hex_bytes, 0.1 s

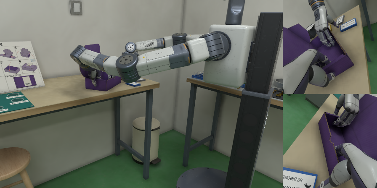R -130 342 1327, 9 99 7, -85 11 -52, 96, tips 16 -12 123, 21 105 124, 3 108 125, -12 107 122, -28 104 102. L -254 328 1181, 3 99 10, -30 10 -95, 4, tips 16 -39 123, 21 -58 125, 4 -59 124, -12 -61 120, -28 -60 110. Camera 1186, 1 31 95, 100 -3 0

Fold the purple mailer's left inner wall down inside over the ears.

8008008008008008000008008008008008008008008008008008008008008008007FF80081C7B78087FBFF2800800800800800800800800800800800800800800800
